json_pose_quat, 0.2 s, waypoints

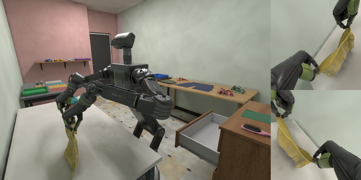R 485 7 1033, 7 -1 -100, 95 31 7, 0, tips 13 43 124, 16 57 126, 7 45 63, -10 43 56, -22 42 51. L 484 235 1035, 7 0 -100, -92 38 -6, 0, tips 15 -42 122, 17 -57 124, 6 -45 63, -10 -43 56, -22 -42 51. Base. Camera 566 848 1370, -56 -78 -27, -81 59 -2
{"right": {"position": [0.485, 0.007, 1.033], "rotation": [0.031, 0.588, 0.808, 0.019], "gripper": 0.000, "thumb": [0.013, 0.043, 0.124], "index": [0.016, 0.057, 0.126], "middle": [0.007, 0.045, 0.063], "ring": [-0.010, 0.043, 0.056], "little": [-0.022, 0.042, 0.051]}, "left": {"position": [0.484, 0.235, 1.035], "rotation": [0.027, -0.557, 0.830, -0.019], "gripper": 0.000, "thumb": [0.015, -0.042, 0.122], "index": [0.017, -0.057, 0.124], "middle": [0.006, -0.045, 0.063], "ring": [-0.010, -0.043, 0.056], "little": [-0.022, -0.042, 0.051]}, "base": [0.000, 0.000, 0.000]}

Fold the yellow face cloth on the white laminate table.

{"right": {"position": [0.468, -0.015, 1.055], "rotation": [0.022, 0.602, 0.798, 0.014], "thumb": [0.020, 0.081, 0.102], "index": [0.024, 0.019, 0.103], "ring": [-0.011, 0.042, 0.056], "little": [-0.021, 0.042, 0.051]}, "left": {"position": [0.464, 0.217, 1.056], "rotation": [0.024, -0.571, 0.820, -0.013], "thumb": [0.020, -0.073, 0.105], "index": [0.023, -0.025, 0.106], "little": [-0.021, -0.041, 0.051]}}
